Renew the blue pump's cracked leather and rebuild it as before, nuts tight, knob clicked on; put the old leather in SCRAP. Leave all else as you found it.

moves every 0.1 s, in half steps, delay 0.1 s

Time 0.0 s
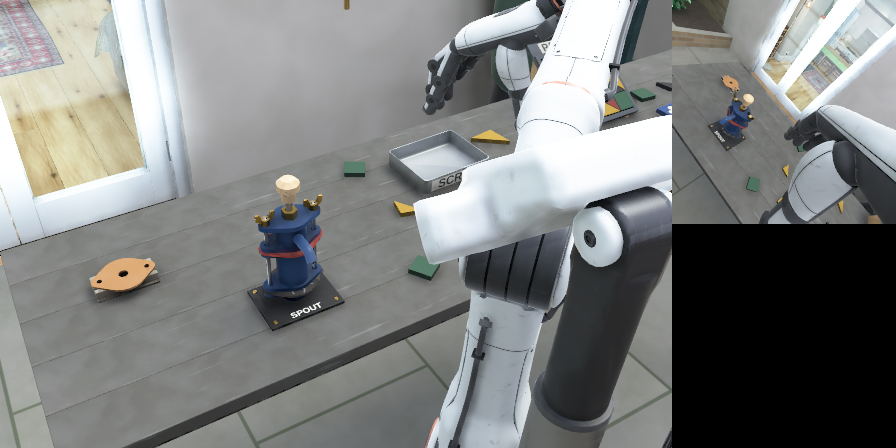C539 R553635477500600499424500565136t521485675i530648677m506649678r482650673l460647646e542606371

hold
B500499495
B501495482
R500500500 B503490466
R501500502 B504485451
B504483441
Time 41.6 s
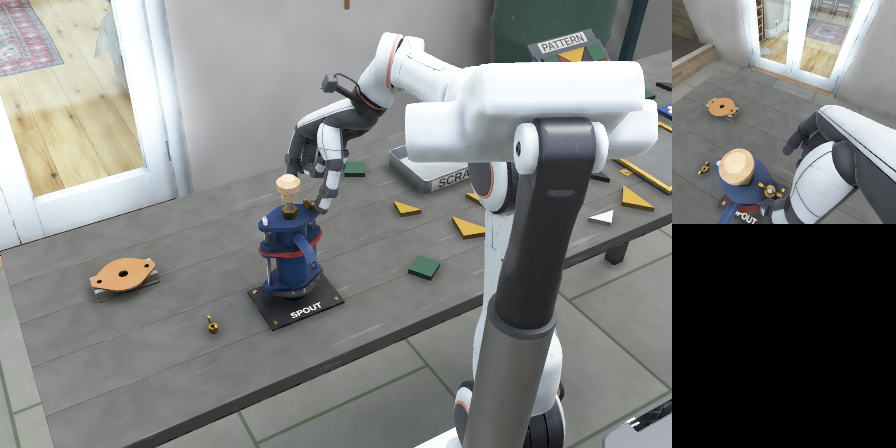C539 R487688504477587457444524579052t521516676i521616678m509562605r486557594l470555584e551608409

R503498519
R492498522
R488498522
R487498520t499508500
R486496519t500513500
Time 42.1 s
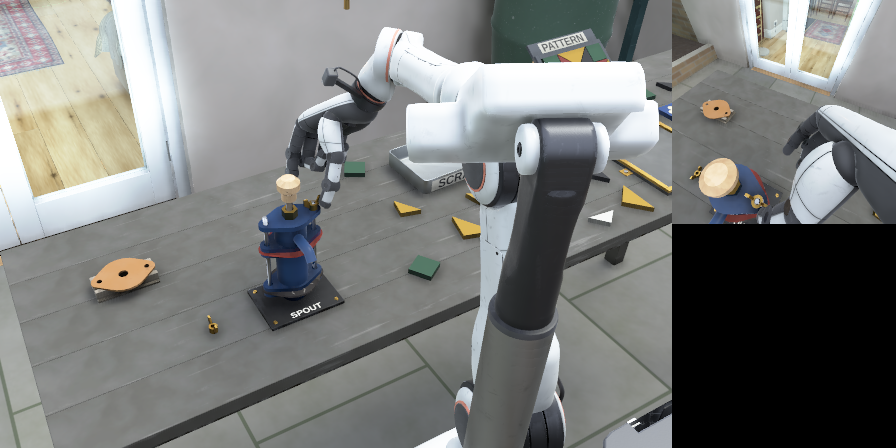C539 R486689510477587457444524579065t521503676i521616678m509562605r486557594l470555584e549610415

R485494517t500519500
R486496516t501524500
R490496511t503527500
Rt503525499
hold
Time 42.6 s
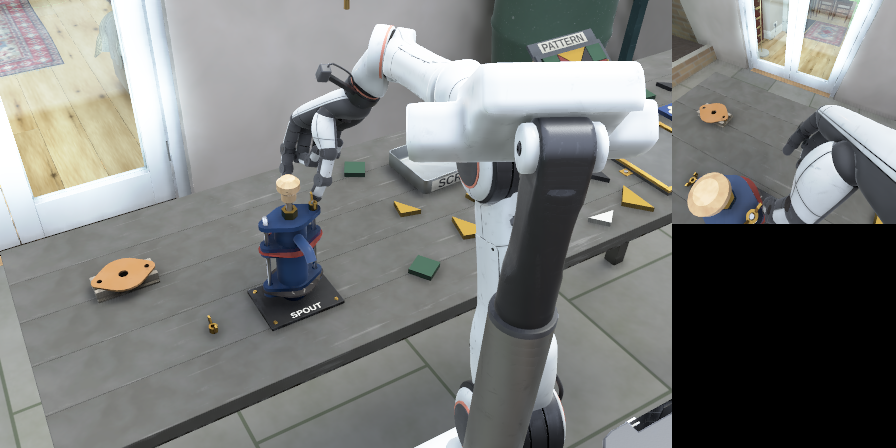C539 R484688513477587457443524579042t521526676i521616678m509562605r486557594l470555584e548611417

Rt500496500
Rt499489501
Rt499488501
R503498498t500492501
Rt500492501
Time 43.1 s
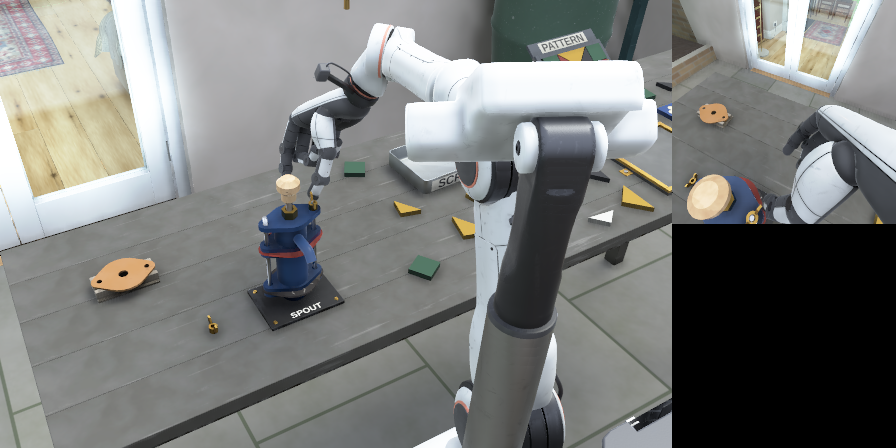C539 R484688513477587457444524579046t521522676i521616678m509562605r486557594l470555584e548611417

Rt501492500
Rt501493500
Rt502495500
R499498498
R491498497502502499500
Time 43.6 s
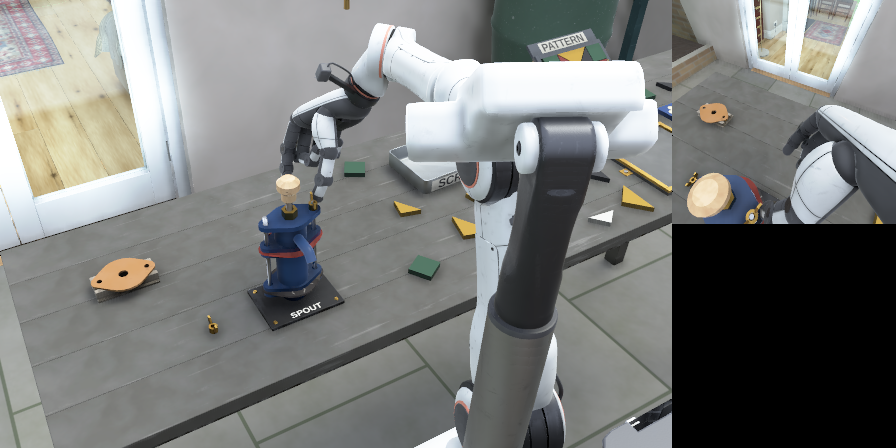C539 R484688513477587457443524579054t520514677i521616678m509562605r486557594l470555584e548611417

R480498494t502500500
R473498484t503502500
R470498476t504502500
R477500465t507502500
R490498459
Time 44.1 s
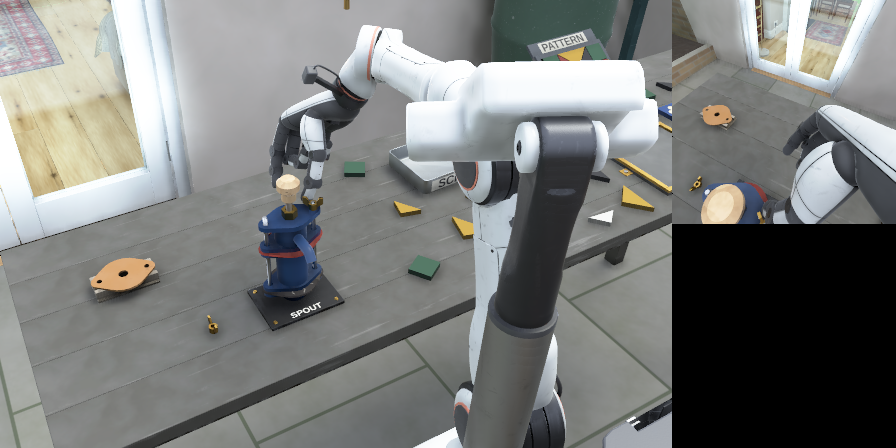C539 R478688510477588458444524579052t519516676i521616678m509562605r486557594l470555584e547611416

R506498461t505499501
R517498468
R528500477t501496501
R536502489t500493500
R537500505t497494500
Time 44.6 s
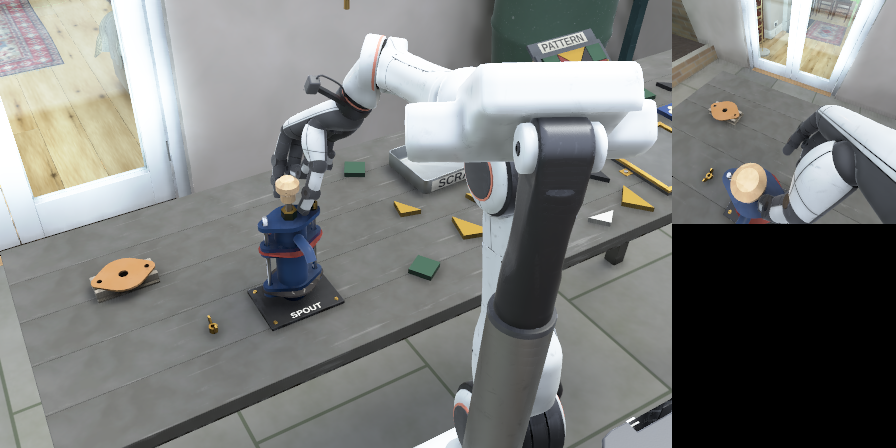C539 R482688502477588458444523580050t527518677i521616678m509562605r486557594l470555584e550608407

R532500520t495495500
R522500531
R512498537t494500499
R499498536t494503499
R486498530t496505499
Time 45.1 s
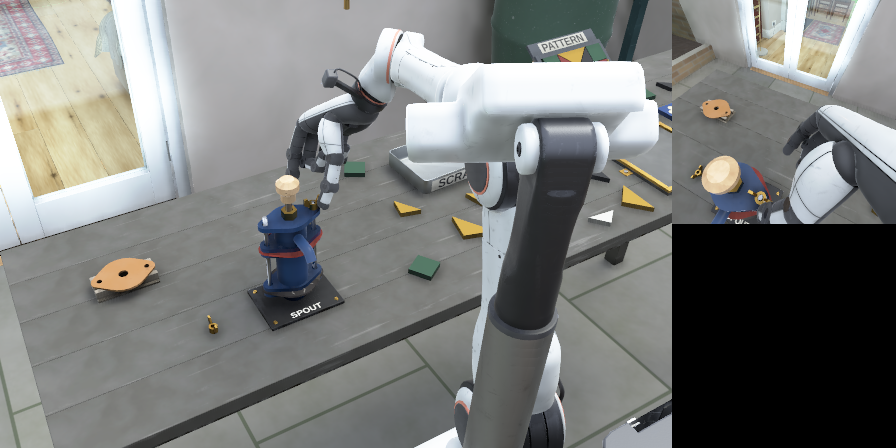C539 R487688509477588458444524580057t522511677i521616678m509562605r486557594l470555584e550609411

R474498519t498507500
R468498506t500507500
R467498490t502507500
R469498477t503506500
R478498466t504504500
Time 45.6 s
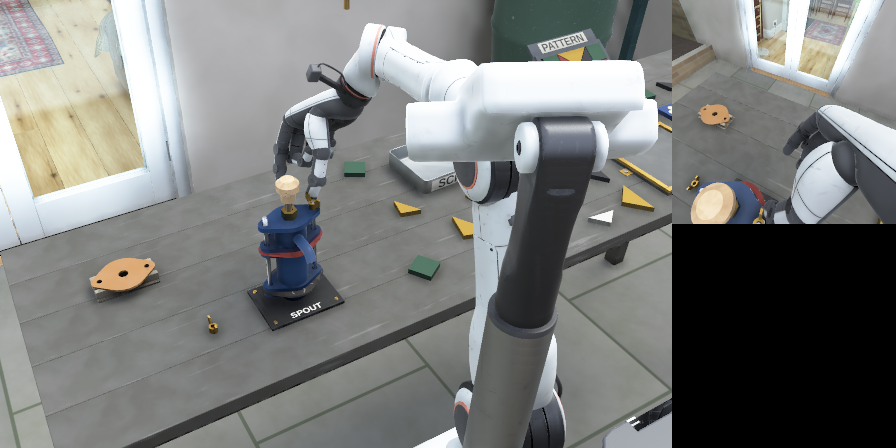C539 R479688511477588458444524579049t517519676i521616678m509562605r486557594l470555584e547611416

R488498460t505501501
R502500458t506498501
R515500464t505496501
R528500477t503493500
R533500488t501492500
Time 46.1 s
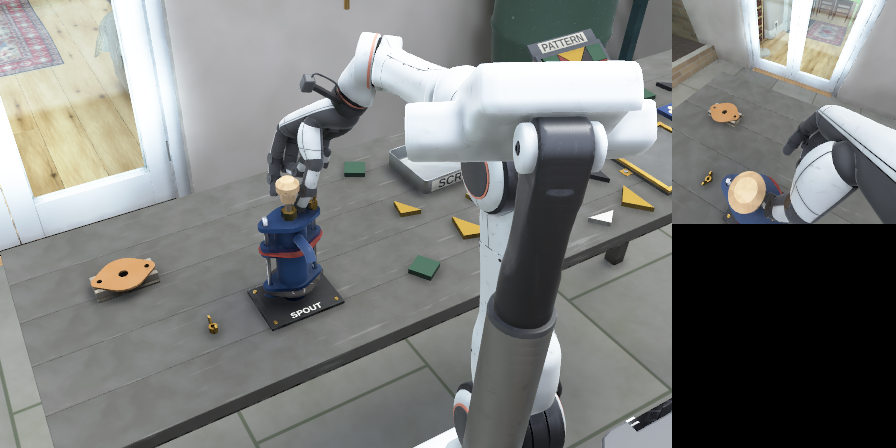C539 R480688503477588458444523580045t525523677i521616678m509562605r486557594l470555584e549608408

R526500495t499491500
Rt496493500
Rt495495500
Rt495497500
Rt495498500
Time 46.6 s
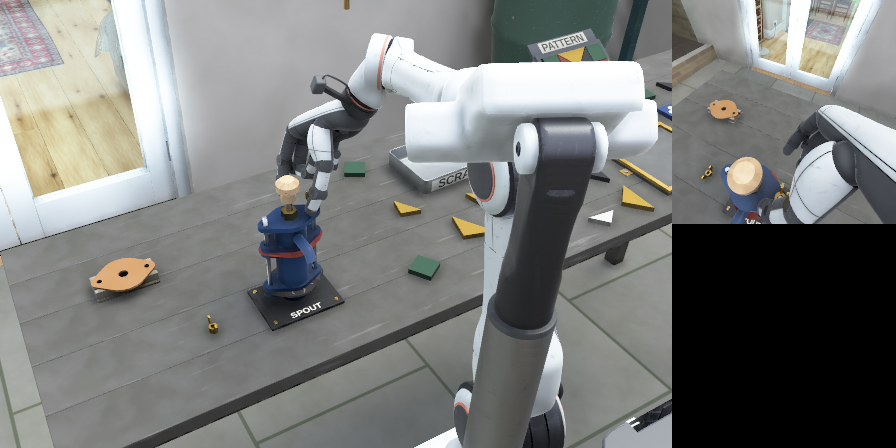C539 R483688502477588458445524580054t524514677i521616678m509562605r486557594l470555584e550608407

Rt495499500
Rt495500500
Rt495501500
R512500504t496502499
R526500514501498502500
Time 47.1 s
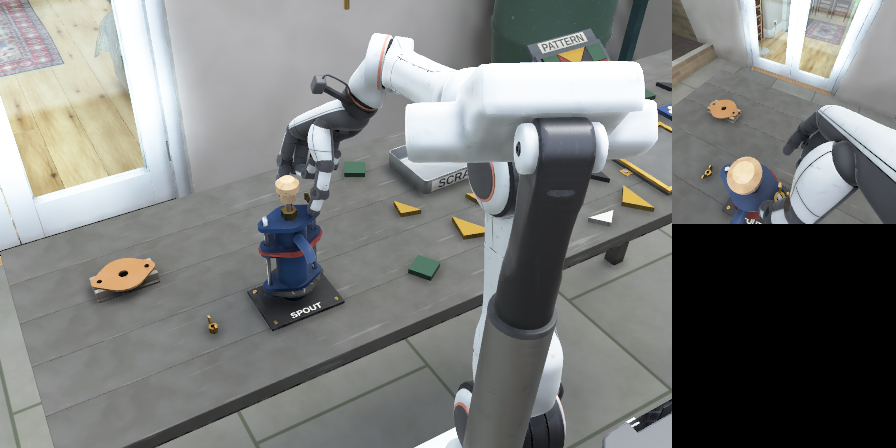C539 R483688502477588458445524580054t521514677i521616678m509562605r486557594l470555584e550608407

R528500525t496502499
R519498533
R504496536t498503500
R489498535t499504500
R477498524t501505501
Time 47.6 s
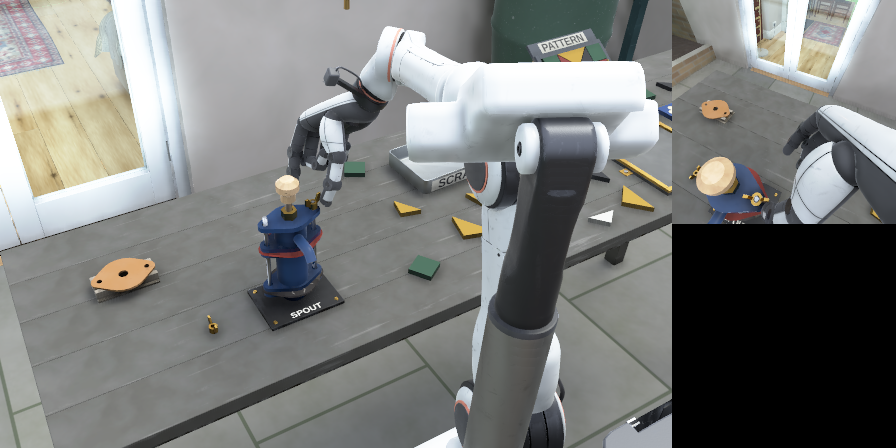C539 R487688510477588458444523579054t517514676i521616678m509562605r486557594l470555584e550610413

R469498511t503505501
R467498493t505504501
R465498479t506501500
R472498468t506499500
R485498462t503497500
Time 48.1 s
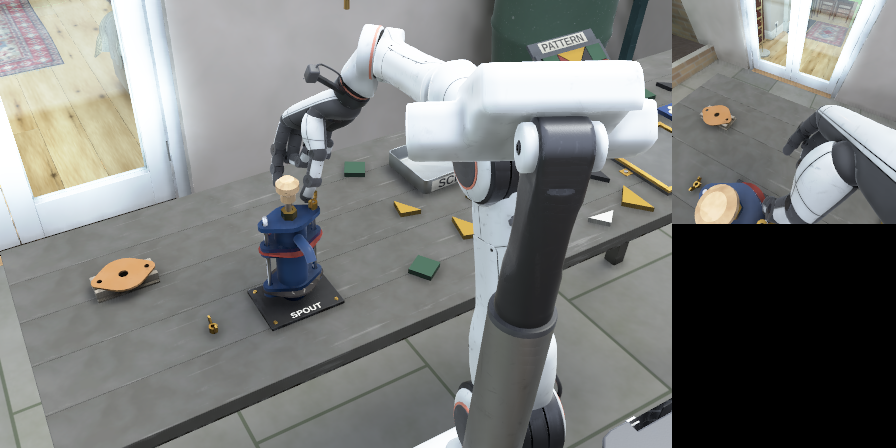C539 R479688510477588458443523579048t521520677i521616678m509562605r486557594l470555584e547611416

R500498462t500497500
R512498466
R523498473
R532498484
R538498497t498495500
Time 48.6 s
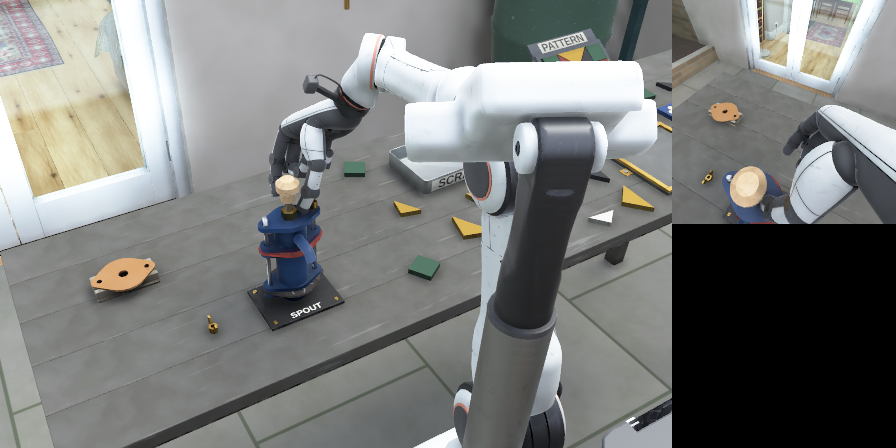C539 R481688502477588458444523580048t524520677i521616678m509562605r486557594l470555584e550608407

R536498512t496495500
R531500525
R521500536t495498499
R506500539t496501499
R492500536t497503500
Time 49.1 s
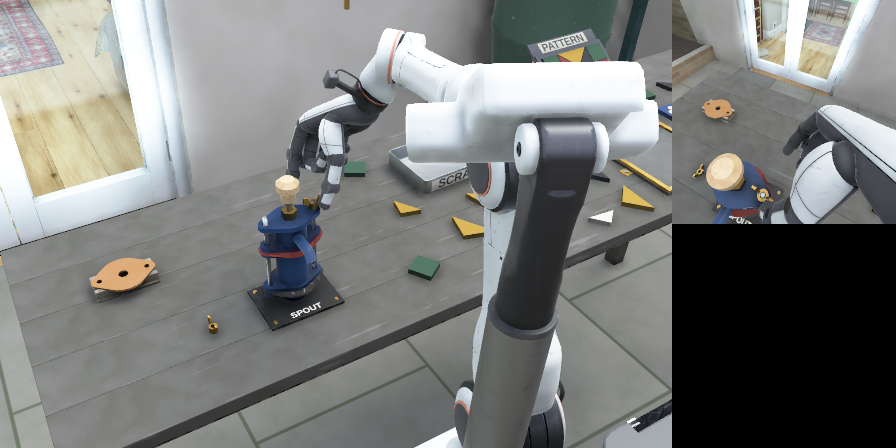C539 R487688508477588458444523580056t521512676i521616678m509562605r486557594l470555584e550609410

R480498525t499505500
R470498512t500506500
R465498497t503506500
R467498486
R474498471t504505501
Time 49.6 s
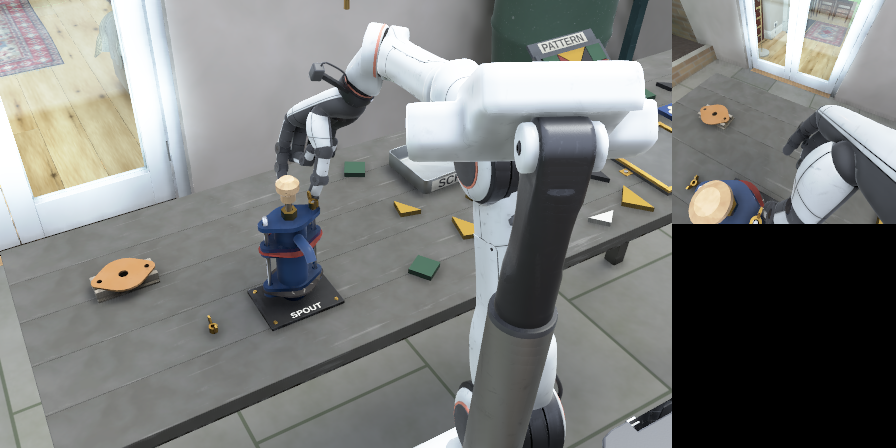C539 R481688512477588458443523579052t517516676i521616678m509562605r486557594l470555584e548611417

R485498465t505503501
R496496460t506500501
R510498460
R524498470t504495500
R533500481t501493500
